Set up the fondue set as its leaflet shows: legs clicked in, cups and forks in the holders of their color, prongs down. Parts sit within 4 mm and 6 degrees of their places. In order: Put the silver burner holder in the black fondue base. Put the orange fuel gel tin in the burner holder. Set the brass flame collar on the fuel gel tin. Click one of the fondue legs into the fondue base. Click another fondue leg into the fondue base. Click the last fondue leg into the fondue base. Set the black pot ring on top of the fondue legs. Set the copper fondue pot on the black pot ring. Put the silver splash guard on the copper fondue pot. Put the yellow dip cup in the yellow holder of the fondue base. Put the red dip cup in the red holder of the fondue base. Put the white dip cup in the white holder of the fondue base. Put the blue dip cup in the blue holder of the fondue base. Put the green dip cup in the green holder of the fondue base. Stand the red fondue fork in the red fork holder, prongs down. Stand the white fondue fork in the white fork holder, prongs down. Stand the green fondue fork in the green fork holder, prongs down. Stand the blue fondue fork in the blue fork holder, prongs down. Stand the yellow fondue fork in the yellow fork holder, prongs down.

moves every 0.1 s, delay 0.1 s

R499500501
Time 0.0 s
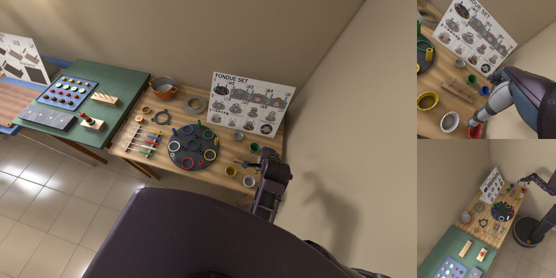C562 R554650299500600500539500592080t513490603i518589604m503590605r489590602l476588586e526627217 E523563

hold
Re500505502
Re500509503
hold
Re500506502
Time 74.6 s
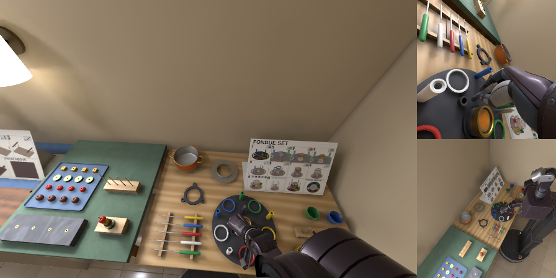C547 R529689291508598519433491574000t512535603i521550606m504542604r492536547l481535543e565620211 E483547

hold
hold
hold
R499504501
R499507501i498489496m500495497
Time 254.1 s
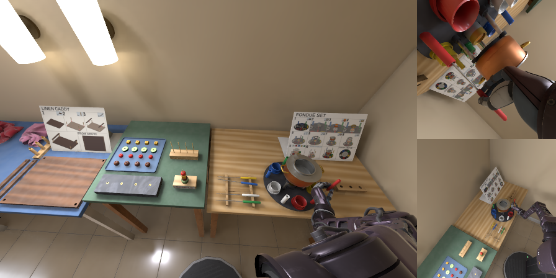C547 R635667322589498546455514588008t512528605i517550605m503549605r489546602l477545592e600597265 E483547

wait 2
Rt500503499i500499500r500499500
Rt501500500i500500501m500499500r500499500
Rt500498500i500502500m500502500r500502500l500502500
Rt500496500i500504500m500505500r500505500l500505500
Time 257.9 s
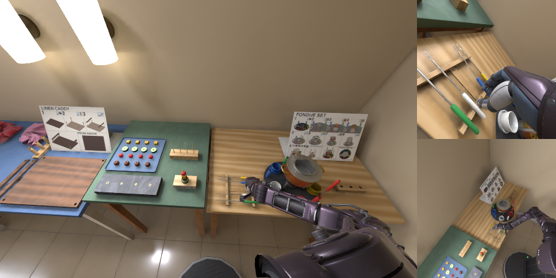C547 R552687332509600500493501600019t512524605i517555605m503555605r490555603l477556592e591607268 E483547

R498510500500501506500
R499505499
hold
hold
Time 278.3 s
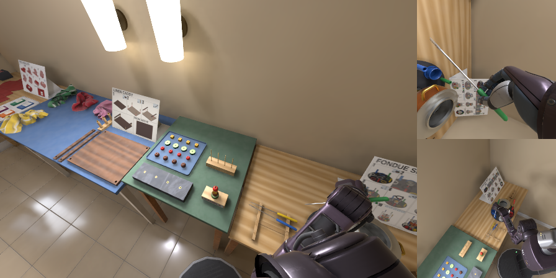C547 R620626294576561477522509597008t512529605i517551605m503550605r489547602l477547591e541633247 E483547

R553513496494503481500
R552516507493503481500
R550519518493503481500
R545520529493503481500
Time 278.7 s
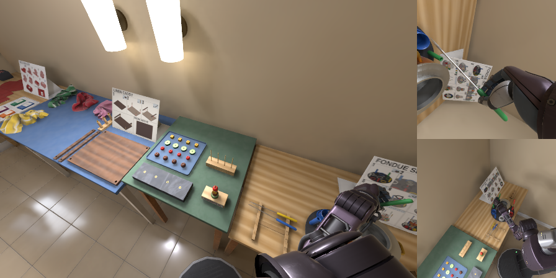C547 R641630293586539469529512595008t512529605i517551605m503549605r489547602l477547591e550632243 E483547

R540520535492503481500
R534520537492502483500
R528521532493502485500
R518522521494501488500
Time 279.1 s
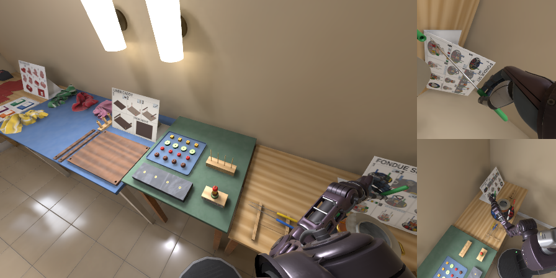C547 R655636303591517462536514592008t512529605i517551605m503549605r489547602l477547591e555630258 E483547

R509523511495500491500
R501521501496499494500
R498516494497499495500
R497509492498500496500
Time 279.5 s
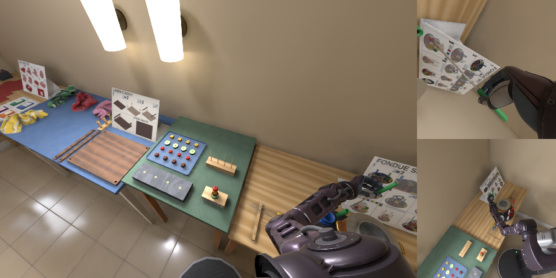C547 R661645308592501461539516591008t512529605i517551605m503549605r489547602l477547591e555626271 E483547

hold
hold
hold
hold
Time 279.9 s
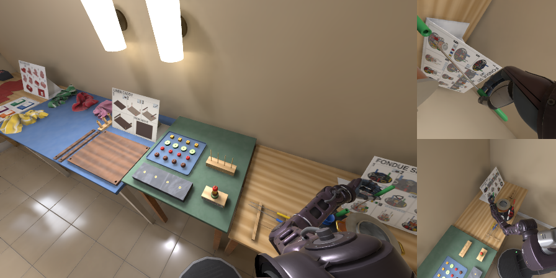C547 R661647307592498461539516591008t512529605i517551605m503549605r489547602l477547591e556628267 E483547

hold
hold
R499498499
hold
hold
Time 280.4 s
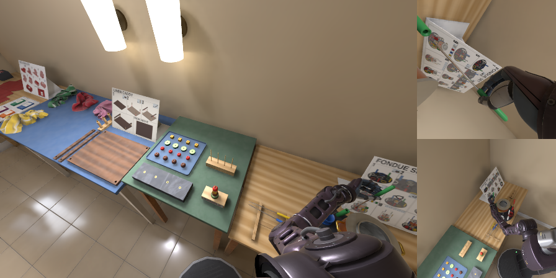C547 R661647307592498461539516591008t512529605i517551605m503549605r489547602l477547591e556628267 E483547

hold
R498501500500500501500
R498503500
R498507501
R499510500
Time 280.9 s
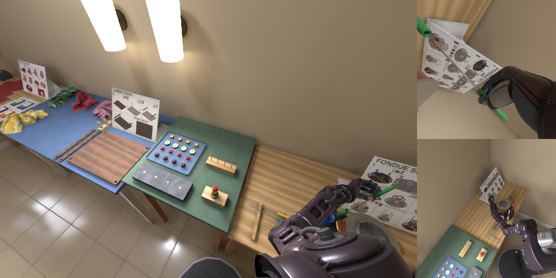C547 R660647307592499460539516591008t512529605i517551605m503549605r489547602l477547591e556628268 E483547

R499508499
hold
hold
hold
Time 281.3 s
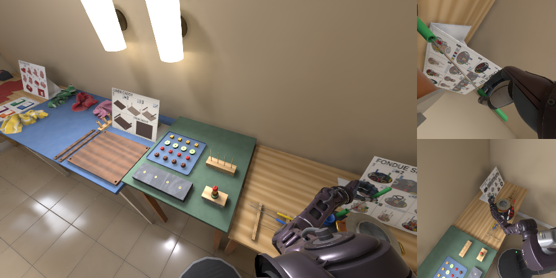C547 R660650307592499460539516591008t512529605i517551605m503549605r489547602l477547591e558628266 E483547

R499512501
R500525502501500500500
R500534502
R500533502501500499500
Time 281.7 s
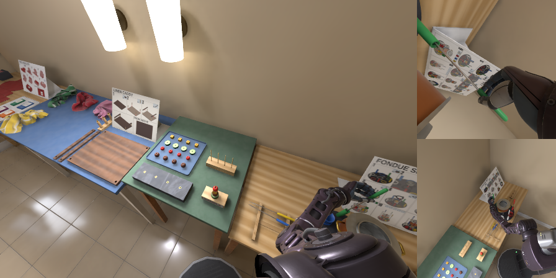C547 R660653307592499460539516591008t512529605i517551605m503549605r489547602l477547591e562627264 E483547

R500528501
R500520500501500500500
R499511500
hold
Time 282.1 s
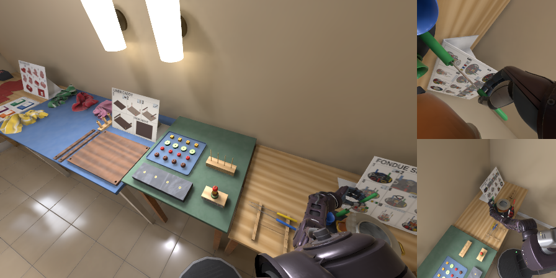C547 R661666308592499460540514591008t512529605i517551605m503549605r489547602l477547591e571622266 E483547

hold
hold
Rt500503499i500498499m500499500r500499500
Rt500499500i500499500m500499500r500499500
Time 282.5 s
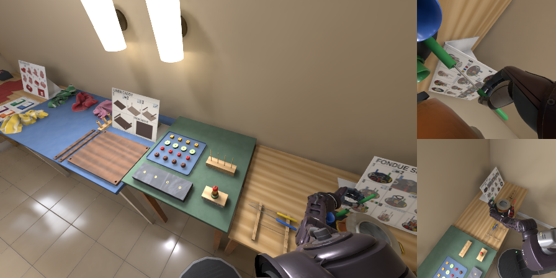C547 R661667308592500460539514591009t512528605i517551605m503549605r489547603l477547591e572621268 E483547

Rt500498500i500502500m500502500r500502500l500502500
Rt500496500i500505500m500505500r500505500l500505500
Ri500505500l500505500
Rt500496500i500503500r500507500l500507500
Rt501498500l500506500
Ri500499500
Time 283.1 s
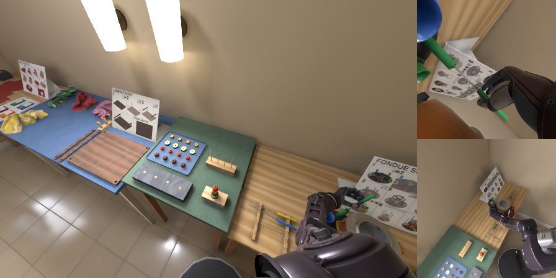C547 R661667308592500460539514591018t512524605i518555605m503554605r489552603l477552591e572621268 E483547

R494499502t501501500
R484499505
R477499508501500502500
R475499508503501505500
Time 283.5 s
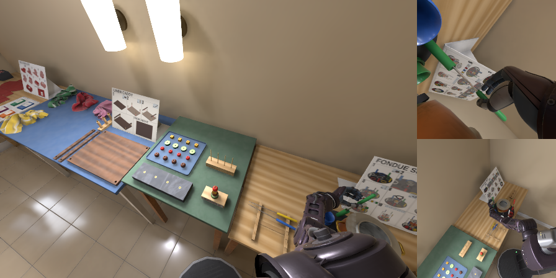C547 R659667308592500460539514591018t513524605i517555605m503554605r489555602l477556591e570623267 E483547

R473499506506501510500
R470499503508502514500e455512503
R466500500509502516500e447509510
R465501498509503517500e445503518
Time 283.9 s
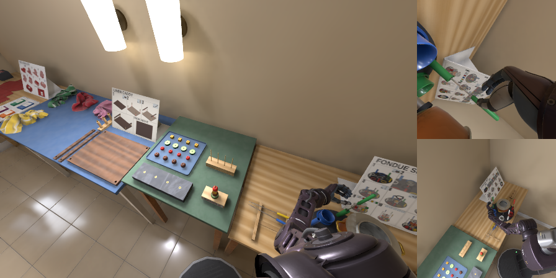C547 R650668311591510460539513591017t513524605i517554605m503554605r489555602l477556591e556628266 E483547

R465502496509502517500e451499517
R467501494509502517500e463501503
R467501492509502517500e478506482
R467503491509502518500e490510467
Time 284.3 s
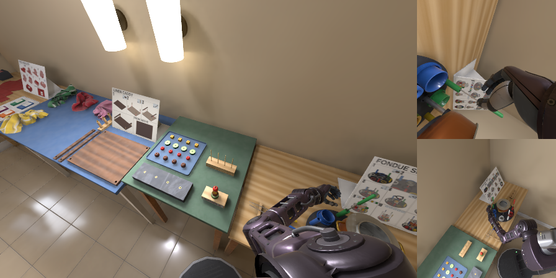C547 R636669310583539460539510591017t513524605i517554605m503554605r489555602l477556591e538629271 E483547

R467505492510502518500e497509463
R466506493510501519500e501508463
R466507493510501519500e503506464
R467508493509501519500e506505465
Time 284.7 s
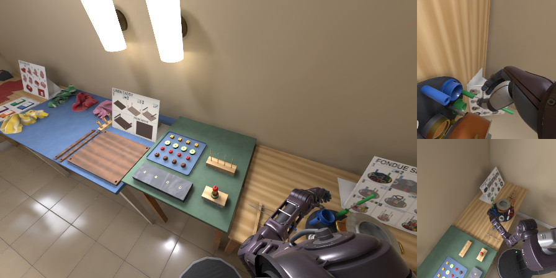C547 R622672308570562465539507592017t513524605i517554605m503554605r489555602l477556591e534632258 E483547

R468509492509502519500e508503465
R468509491509501518500e510501466
R468509491510501519500e511499465
R469511491510501519500e513498465
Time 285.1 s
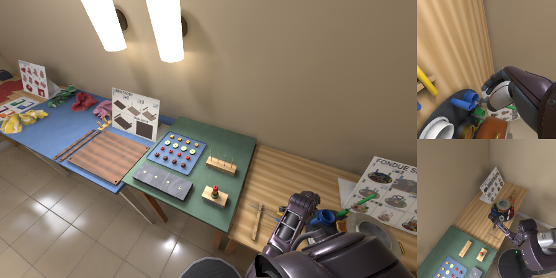C547 R610675305552581473539505592017t513524605i517554605m503554605r489555602l477556591e536633244 E483547

R470512492509501519500e516497466
R470514492509501519500e518495467
R472516492509501519500e520493468
R474519492509501518500e523491470
